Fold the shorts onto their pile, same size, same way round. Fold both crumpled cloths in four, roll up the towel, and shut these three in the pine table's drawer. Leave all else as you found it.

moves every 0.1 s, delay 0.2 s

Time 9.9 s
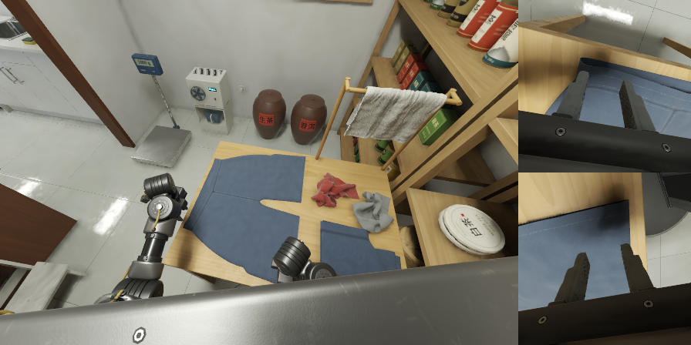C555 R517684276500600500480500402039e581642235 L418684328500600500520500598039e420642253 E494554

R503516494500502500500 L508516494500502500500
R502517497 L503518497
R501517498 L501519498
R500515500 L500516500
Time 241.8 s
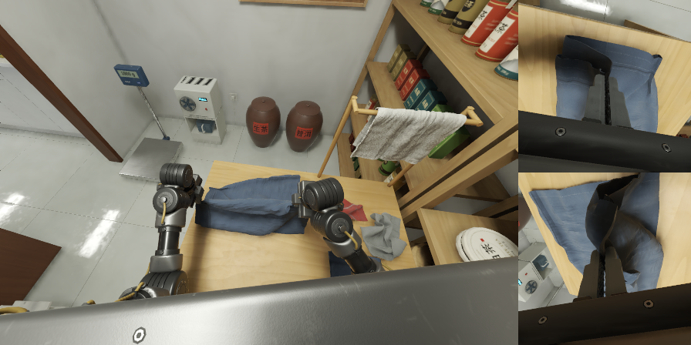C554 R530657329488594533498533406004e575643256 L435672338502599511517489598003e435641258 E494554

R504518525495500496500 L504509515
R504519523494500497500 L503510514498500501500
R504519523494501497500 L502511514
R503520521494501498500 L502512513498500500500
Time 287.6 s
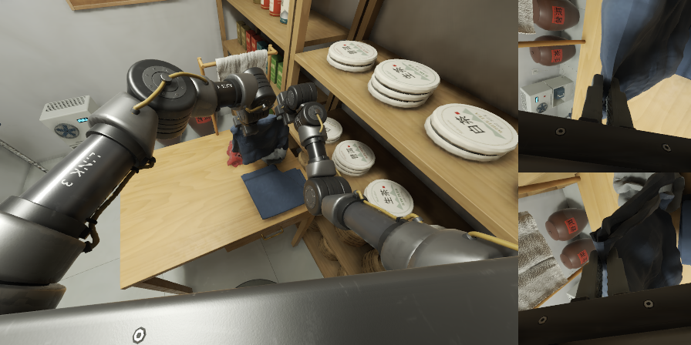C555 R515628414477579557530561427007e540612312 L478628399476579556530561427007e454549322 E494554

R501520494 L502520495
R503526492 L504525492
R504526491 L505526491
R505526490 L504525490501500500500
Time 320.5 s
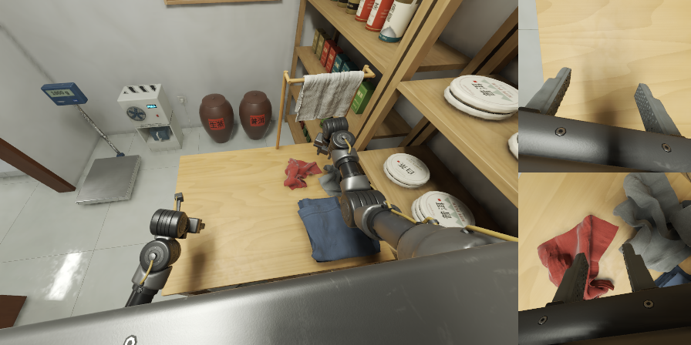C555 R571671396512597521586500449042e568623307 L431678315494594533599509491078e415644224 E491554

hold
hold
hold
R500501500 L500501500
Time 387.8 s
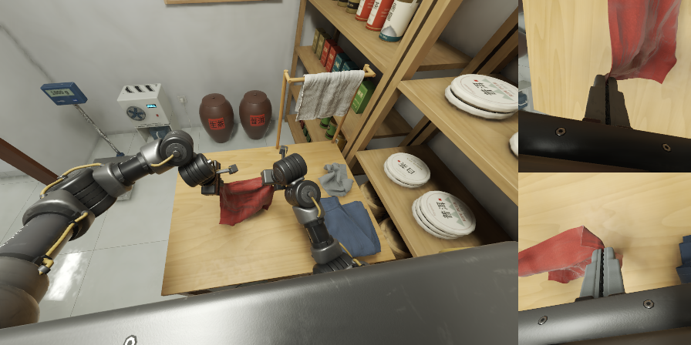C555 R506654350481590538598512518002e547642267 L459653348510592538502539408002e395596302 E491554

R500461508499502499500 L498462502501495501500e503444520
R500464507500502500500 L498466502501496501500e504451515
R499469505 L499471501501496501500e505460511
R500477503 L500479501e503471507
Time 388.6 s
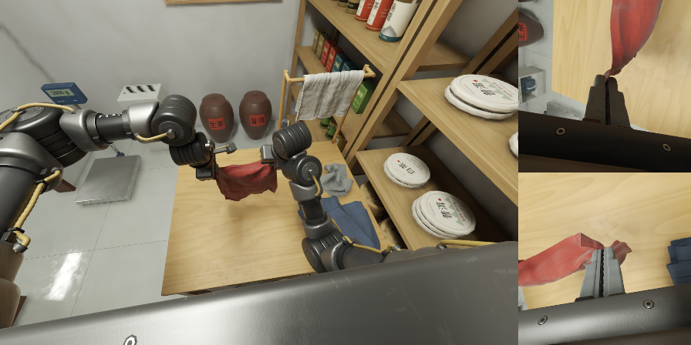C555 R506632355484591539598511514002e541636283 L458632349504591542509542410002e396562314 E491554

hold
hold
hold
hold
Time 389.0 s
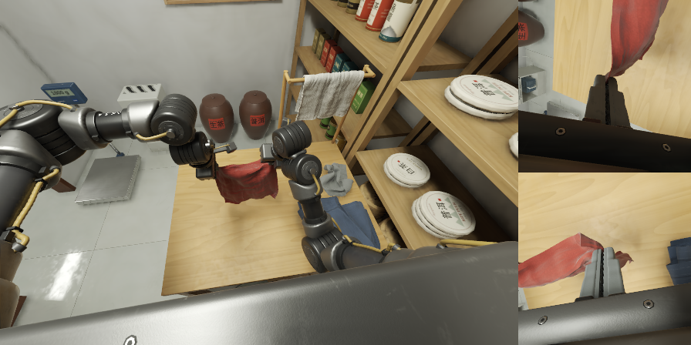C555 R506632355484591539598511514002e541635283 L458632349504590542509542410002e396561314 E491554

hold
hold
hold
hold
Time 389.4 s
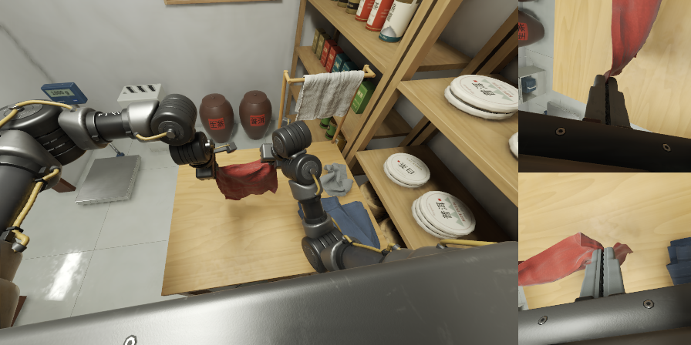C555 R506632355484591539598511514002e540635283 L458632349505590542509542410002e396561314 E491554

hold
hold
hold
hold
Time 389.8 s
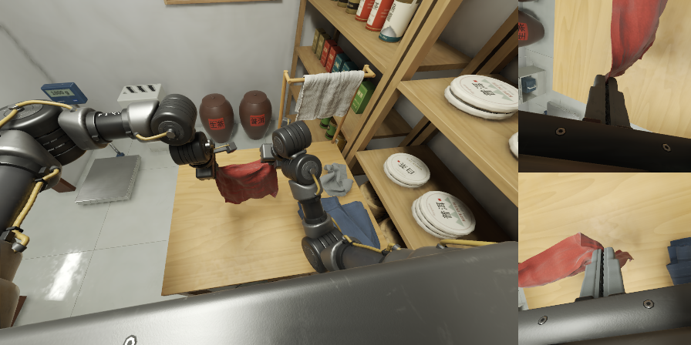C555 R506632355484591539598511514002e540635283 L458632349505590542509542410002e396561314 E491554

hold
hold
hold
hold
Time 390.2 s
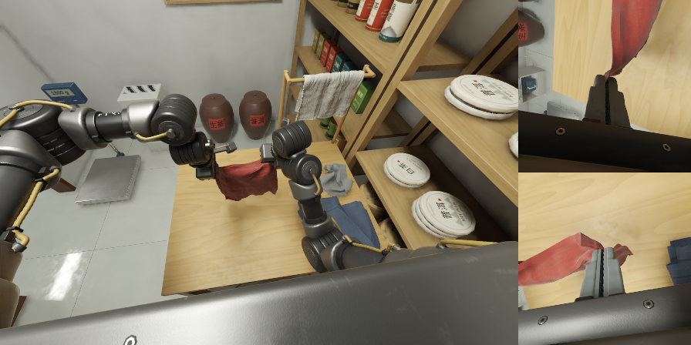C555 R506632355484591539598511514002e541635283 L458632349505590542509542410002e396561314 E491554

hold
hold
hold
hold
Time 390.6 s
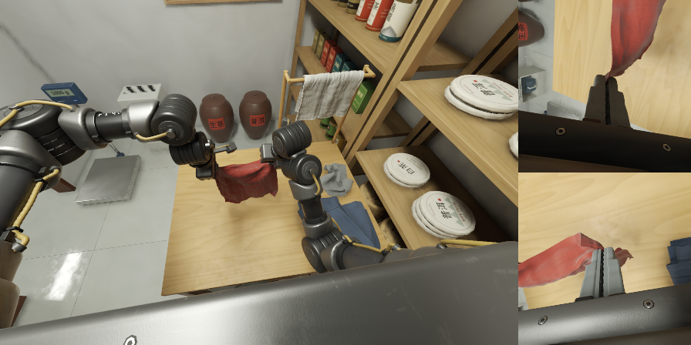C555 R506632355484591539598511514002e540635283 L458632349505590542509542410002e396561314 E491554

hold
hold
hold
hold
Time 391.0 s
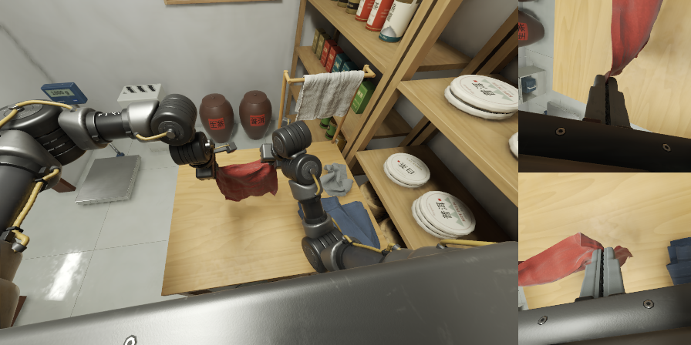C555 R506632355484591539598511514002e540635283 L458632349505590542509542410002e396561314 E491554

hold
hold
hold
hold
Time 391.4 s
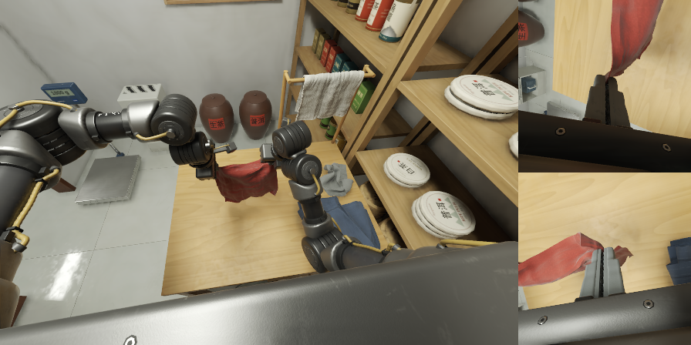C555 R506632355484591539598511514002e541635283 L458632349505590542509542410002e396561314 E491554

hold
hold
hold
hold
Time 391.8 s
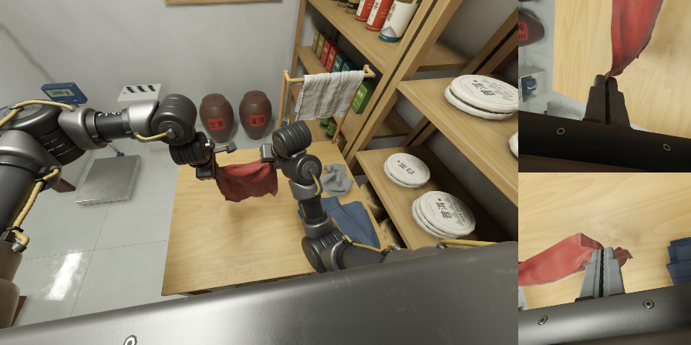C555 R506632355484591539598511514002e541635283 L458632349505590542509542410002e396561314 E491554

hold
hold
hold
hold
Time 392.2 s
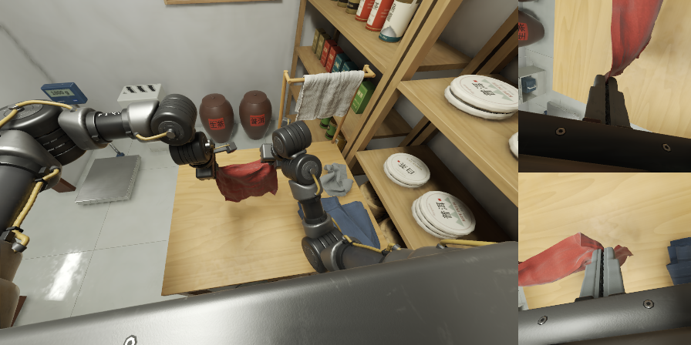C555 R506632355484591539598511514002e541635283 L458632349505590542509542410002e396561314 E491554

hold
hold
hold
hold
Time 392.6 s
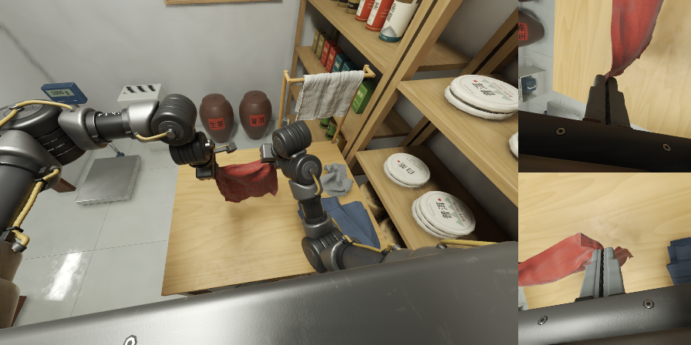C555 R506632355484591539598511514002e541635283 L458632349505590542509542410002e396561314 E491554

hold
hold
hold
hold
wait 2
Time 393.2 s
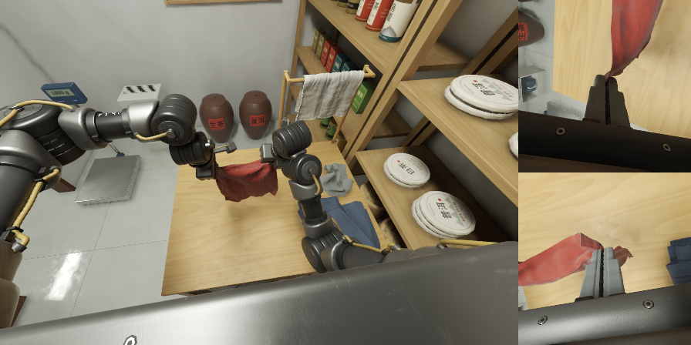C555 R506632355484591539598511514002e541635283 L458632349505590542509542410002e396561314 E491554

hold
R500500506 L499500505
R500500513501500500500 L499500512e499493501
R501500522502500500500 L498500522501500500500e500491501
R501501528503500501500 L498501529e499497501
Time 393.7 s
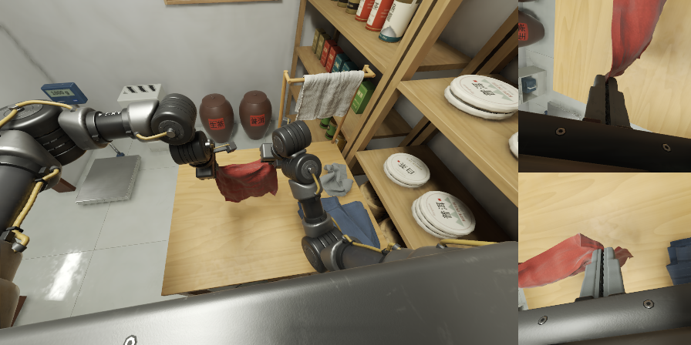C554 R506632356484591539598511514002e540635284 L458632350505590542509542410002e396561315 E491554

R501503533504500502500 L497502533502500499500
R501505534505500502500 L497505533
R501506529506500502500 L497505529503500498500
R501507522505500501500 L498507523
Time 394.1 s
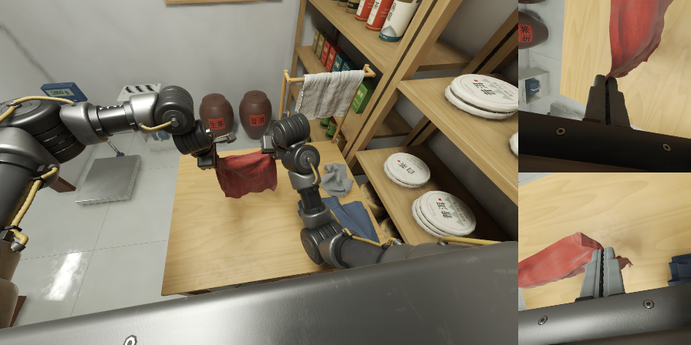C555 R506632368482588543598513514002e540633289 L456632362505590544509543410002e396560314 E491554

R501509512505501501500 L499508512
R501511504504500501500 L500511504502500499500
R502517494 L500517494
R502522487 L499523487501500500500
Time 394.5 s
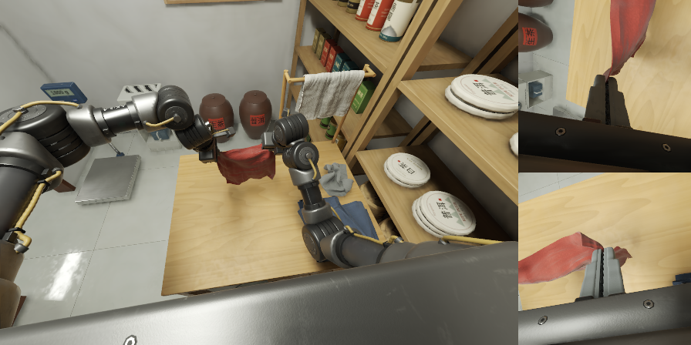C555 R507635374482586548598513515002e541632290 L456635368506589545509545411002e397562314 E491554

R501527482 L499527481
R502529480 L500528479
R503528479499500501500 L501528479
R503526479 L502526480
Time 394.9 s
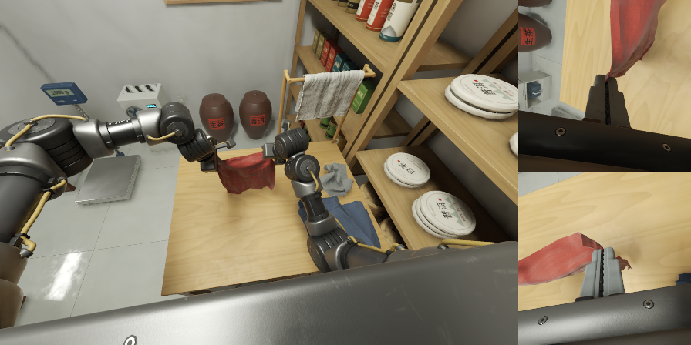C555 R507644370481585549598513515002e544636283 L456644364507588546510546412002e395568313 E491554

R502523479498500501500 L502523480501499499500
R502522479498500501500 L502523479e496515494
R502522479498500502500 L502522479501499499500
R502522478498499502500 L502522479
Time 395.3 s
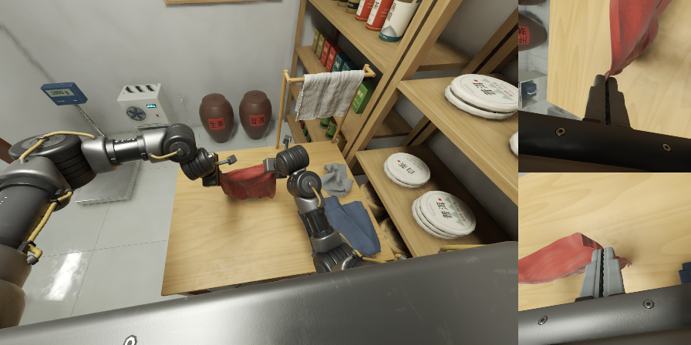C555 R508653362480585548598515515002e548640273 L456653356507588547510546412002e393575310 E491554

R503521478498499502500 L502521478501499499500
R503520477 L503521477
R503521477498500501500 L503521477
R503521477498500501500 L503521477501499500500
